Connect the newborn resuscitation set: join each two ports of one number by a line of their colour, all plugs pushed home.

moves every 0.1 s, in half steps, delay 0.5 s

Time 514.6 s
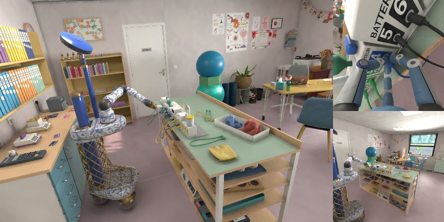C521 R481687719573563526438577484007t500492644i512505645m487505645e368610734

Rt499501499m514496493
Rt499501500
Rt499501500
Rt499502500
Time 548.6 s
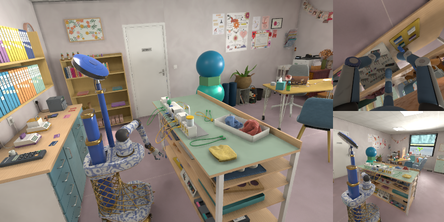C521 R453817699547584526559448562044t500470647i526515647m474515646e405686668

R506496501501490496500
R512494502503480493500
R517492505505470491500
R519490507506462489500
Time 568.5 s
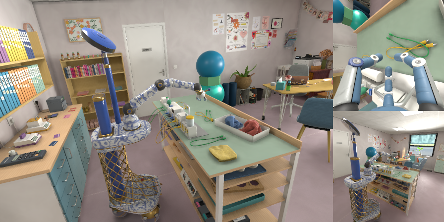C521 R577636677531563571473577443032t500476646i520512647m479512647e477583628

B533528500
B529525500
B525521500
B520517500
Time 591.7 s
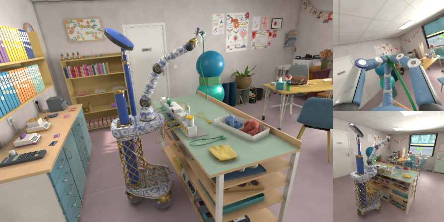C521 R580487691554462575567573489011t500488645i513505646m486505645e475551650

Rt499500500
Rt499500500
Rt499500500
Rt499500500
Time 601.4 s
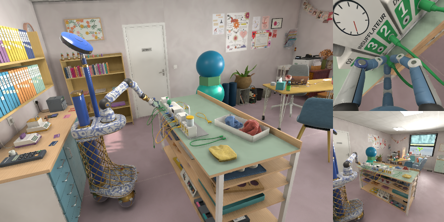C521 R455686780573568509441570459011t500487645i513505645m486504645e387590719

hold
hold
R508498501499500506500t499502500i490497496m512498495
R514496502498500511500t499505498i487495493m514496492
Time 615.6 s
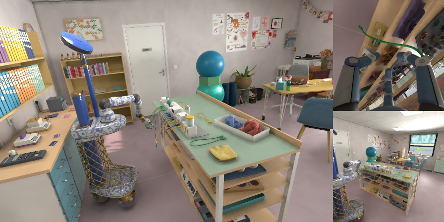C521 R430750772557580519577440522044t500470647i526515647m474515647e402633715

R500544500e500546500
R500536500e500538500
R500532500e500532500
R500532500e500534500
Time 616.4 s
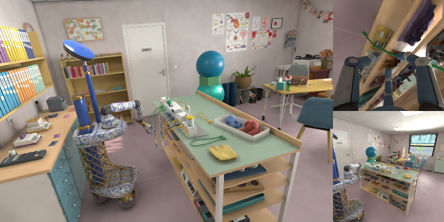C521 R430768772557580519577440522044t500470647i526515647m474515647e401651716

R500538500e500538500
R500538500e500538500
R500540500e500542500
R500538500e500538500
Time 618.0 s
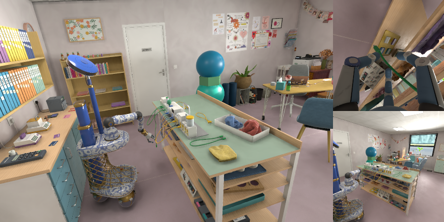C521 R430802772557580519577440522044t500470647i526515647m474515647e401684716

hold
hold
hold
hold
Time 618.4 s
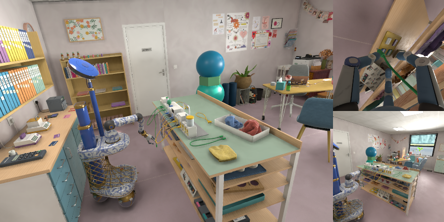C521 R430806772557580519577440523044t500470647i526515647m474515647e402690716

hold
R502514486493500507500
R504526473488500512500
R511534482491500510500
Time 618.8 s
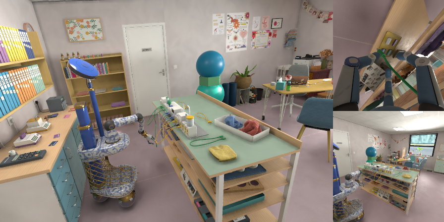C521 R430806772557580519577440522044t500470647i526515647m474515647e402690715

R517534495
R512522500
R504508499
hold
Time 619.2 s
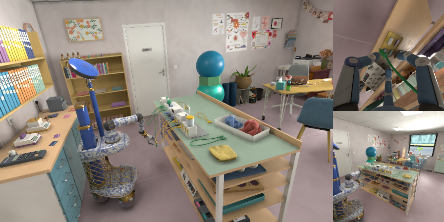C521 R430809770554582516579443524044t500470647i526515647m474515647e402690715

hold
hold
hold
hold
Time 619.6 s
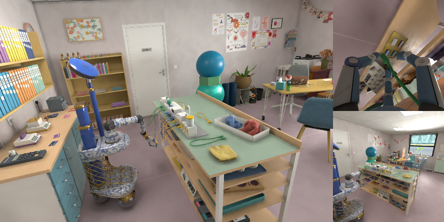C521 R432814769552584514580446526044t500470647i526515647m474515647e402695714

hold
hold
hold
R507516495498500502500t500501500i499499500m501499500
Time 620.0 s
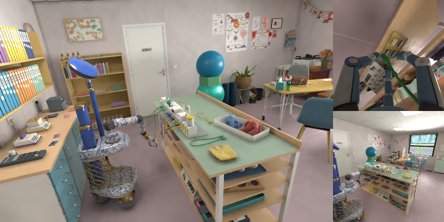C521 R432814769552584514580446526044t500470647i526515647m474515647e402695714

R514528489t500507500i494497500m506496500
R511522492t500512500i489494500m511494500
Rt500512500i489494500m511494500
Rt500512500i489494500m511493500
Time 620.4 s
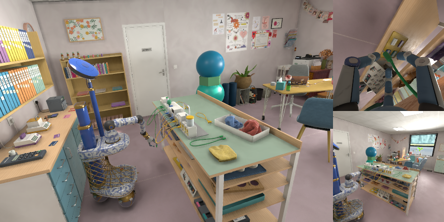C521 R432814769552584514580446526044t500470647i526515647m474515647e402695714

Rt500504499i495497498m505497498
Rt500513494i484490491m516490491
Rt500521487i474485480m527485480
Rt500525484i469483475m531483475
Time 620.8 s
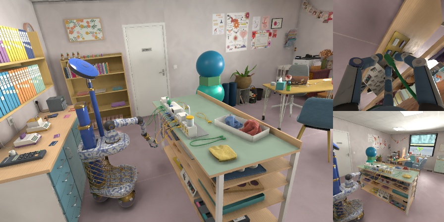C521 R434819767551585514581447526032t500476647i521512647m479512647e402698714

Ri470484476
hold
hold
hold
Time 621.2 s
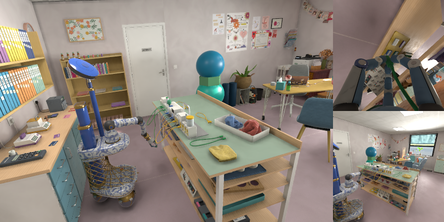C521 R434819767551585514581447526013t500486646i513507646m487507646e402698714

R500494500
R500472500
R499446504498498498500
R491424522491488495500
R483410543482476491500
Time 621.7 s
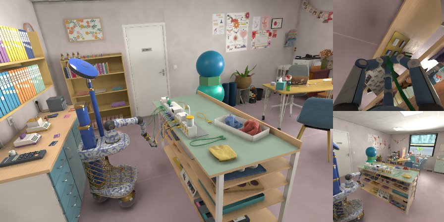C521 R434819767551585514581447526009t500488645i512506645m488506645e402698714

R476406563476466488500
R472410576469460485500
R471410580467456483500
R469410580469456483500
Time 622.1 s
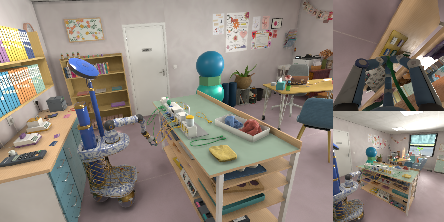C521 R434812767551585514580447527009t500488645i512506645m488506645e403693713

R470410578469456483500e458464529
R472408576467456483500i470485477e461470525
R473404569465458484500e461468521
R474400561465458484500
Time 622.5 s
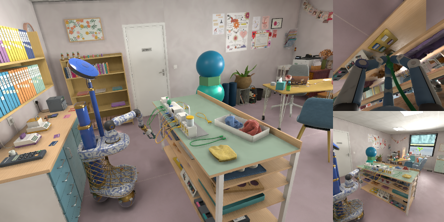C521 R430793780555582513565447554009t500488645i512506645m488506645e396678721

R480392548465458484500
R485386533463458482500
R492380513463458482500
R499380494461460482500e492430475
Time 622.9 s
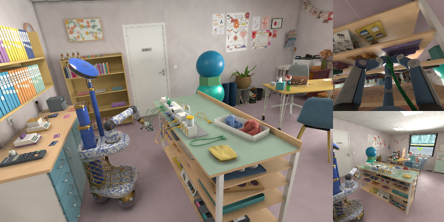C521 R423770799562578514531460586009t500488645i511506645m488506645e387670728

R506382475461462482500e498426464
R510386462461462482500e498420454
R514390451459464483500
R519394442459464483500
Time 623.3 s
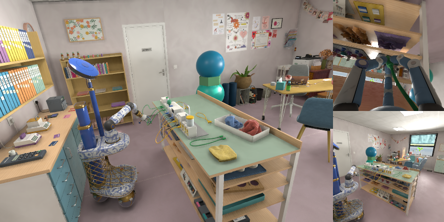C521 R419749808566574514501480598009t500488645i511506645m488506645e379660731

R520396438459466483500
R524398435457466483500
R529404430455466483500
R538410425455468483500i470486477m531484475e485440423
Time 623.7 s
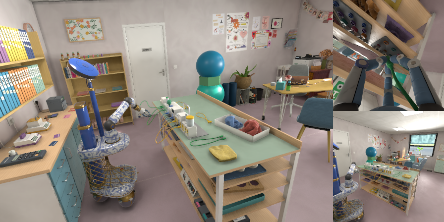C521 R420720802572568515466515593009t500488645i511506645m488506645e378643723

R547422419455468483500e485446423
R555436414455468483500e477452425
R564452410454470481500e476460431
R572468407454470481500
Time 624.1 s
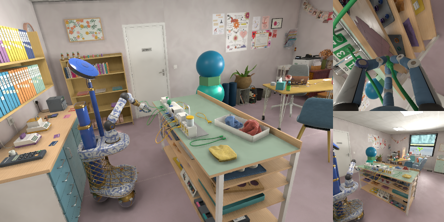C521 R425698789576563515447547571009t500488645i511506645m488506645e375625708

R578482406453472483500
R580492408453474483500
R582498409453474483500
R581500412455474483500
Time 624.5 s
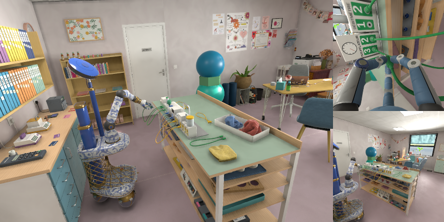C521 R435682770581557515442573535009t500488645i511506645m488507645e371612691

R574512421459478484500
R560526435465482487500
R539538463481488493500
R516542489
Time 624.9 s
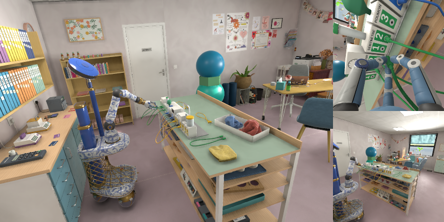C521 R453678750585551514449586495009t500488645i511507645m488507645e367607680

R504526501
R500508500
Ri470483476m530483475
hold
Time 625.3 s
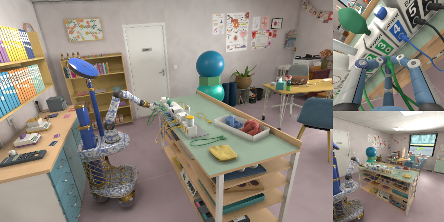C521 R468682734587546514461584463009t500488645i511507645m488507645e369607675

hold
hold
hold
hold
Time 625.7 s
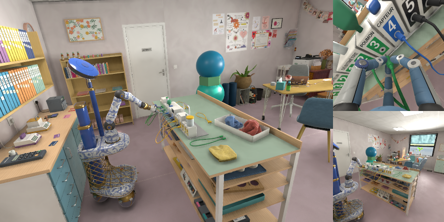C521 R469687734587546515462584462009t500488645i511507645m488507645e373609675

R500500500
hold
hold
hold
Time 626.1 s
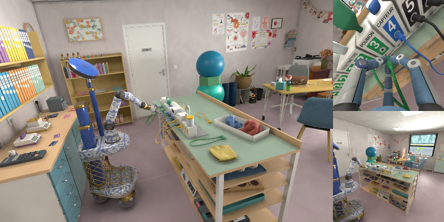C521 R469687734587546515462584462009t500488645i511506645m488506645e373609675

hold
hold
hold
R512500502502496489500
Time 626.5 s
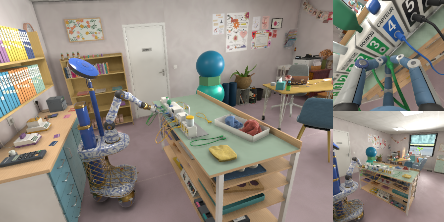C521 R469687734587546515462584462009t500488645i511506645m488506645e373609675

R523502502507492483500
R523502502510494488500
R517498503514498498500
R513498504519500505500
R511500502526500508500
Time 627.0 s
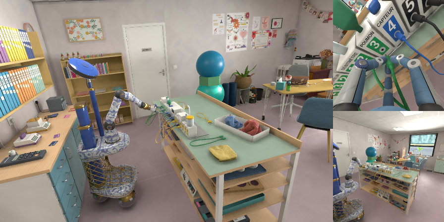C521 R469687734587546515462584462009t500488645i511506645m488506645e373609675

R508498501528500510500e512504476
R510498500530500511500
R512500500543500513500
R512500500553500516500
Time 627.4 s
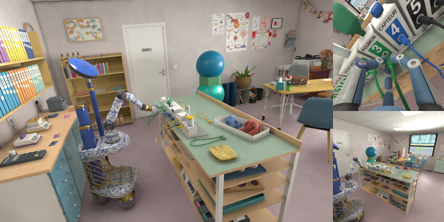C521 R473687735590538521470590467009t500488645i511506645m488506645e377611674

R512500500549498516500
R512500500534498509500
R511500504491500495500
R511500508448500482500
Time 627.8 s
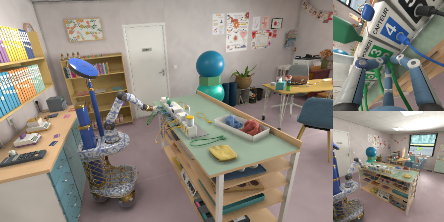C521 R475686736587539528463592487009t500489644i511506645m488507645e379611670

R510498511429500475500
R510500511427500476500
R512500510438500478500
R509500507457502485500
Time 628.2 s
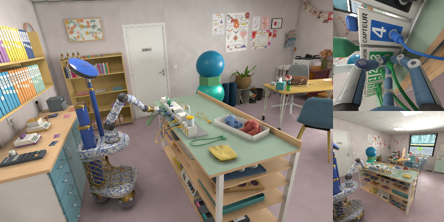C521 R476686736584536541454587517009t500489644i512506645m488507645e384614661

R509500503502502500500
R512500500549500514500e512500462
R514500498571498523500e520504440
R516500497573498522500e528510435
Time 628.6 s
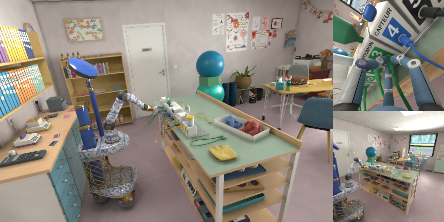C521 R477687736589538525468592476009t500489644i511507645m489507645e379612674

R516502499558498517500e533516442
R516502501536498510500
R515500506495500497500
R513500508461502486500
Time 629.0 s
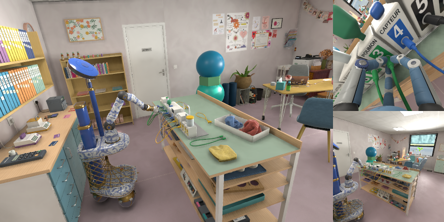C521 R477687736590537524468592476009t500489644i512506645m489508645e380612674

R513500508457502485500
R513500506470500489500
R513500506485500494500
hold
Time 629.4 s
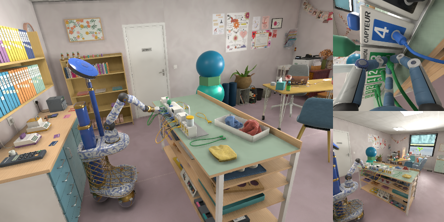C521 R477686736585535539457589512009t500490644i512505644m490508645e384614662

R515500504498500498500
hold
R513502504t500516491i476486484m523485484
R507502503t500506498i491495496m509495496
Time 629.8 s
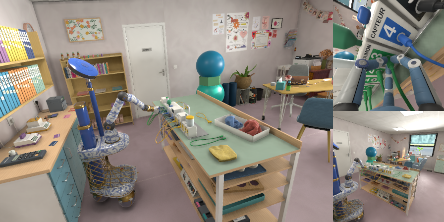C521 R477687736588537531464593491009t500490644i512507644m489508645e381613670

R500500500t500499500i500500501m500500501
R500500500i500501500m499501500
R500502500t500499499i501501499m499501499
R498500498t500499499i501501499m499501499
R491498497t500495500i504502500m496502500
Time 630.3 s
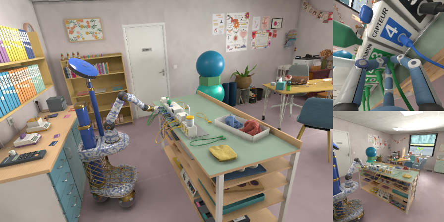C521 R477687736588537530465593489009t500490644i512507645m489508645e381612671

R483494495t500492501i505503501m494503500
R472490492t500493502m494503501
R459484486m494502501
R449480484t500498501
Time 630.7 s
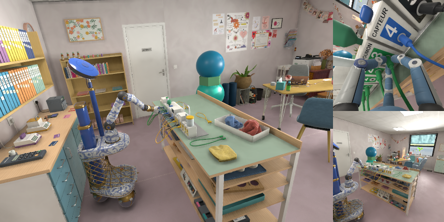C521 R477687736588537530465593489014t500487645i514508646m487509646e381612671

R448478482i501501501m499500501
R457482485
R476490492m502499500
R493496497
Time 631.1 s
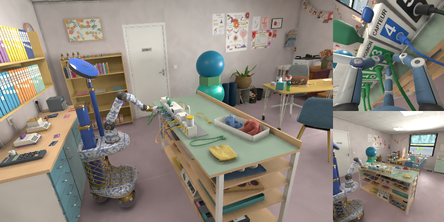C521 R474686735588537530465593488024t500481645i518510645m483511646e377610670

hold
hold
hold
R500496500
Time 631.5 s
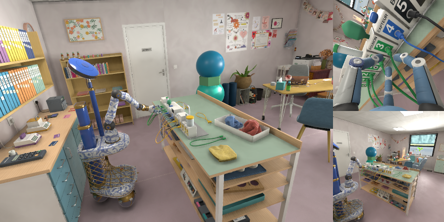C521 R464682732588536530466593488030t500478646i519511646m479512647e366605669

R500486500e502488498
R500474500e504474499
R500466500e504464499
R500460500e500460500
R500452498e494456501
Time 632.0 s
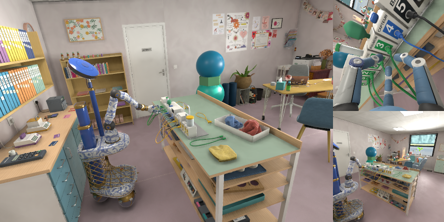C521 R462681731588537530465593488029t500478646i520511647m480512647e365604669

R500446500e490454500
R500452500e496458499
R500458500e500460500
R500460500e500460500
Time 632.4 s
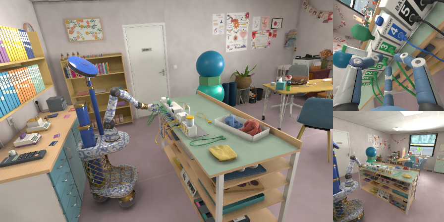C521 R462676731588537530465593488029t500478646i520511647m480512647e365599668

R500462500e502460500
R500460500e502460500
R500460500e502460500
R500460500e500460500
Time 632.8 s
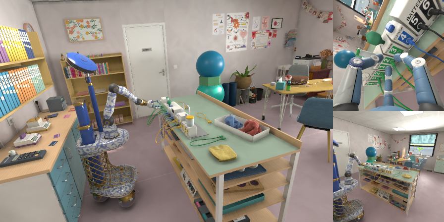C521 R462665731588537530465593488029t500478646i520511647m480512647e363590668

R500462498e500460502
R500458500e500458500
R500458500e502458500
R500458500e502458500
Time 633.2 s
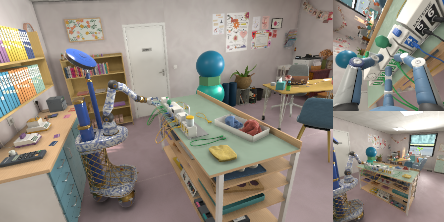C521 R462656731588537530465593488029t500478646i520511647m480512647e363581668

R500458500e502458500
R500456500e500458500
R500458500e500458500
R500460500e500458502
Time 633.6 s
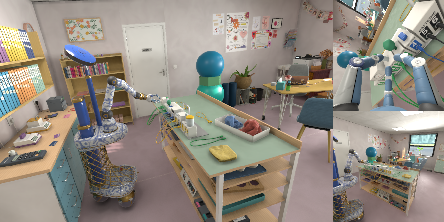C521 R462647731588537530465593488029t500478646i520511647m480512647e363572668

R500458500e500458500
R500458500e500458500
R500460498e502460500
R500468500e508462501
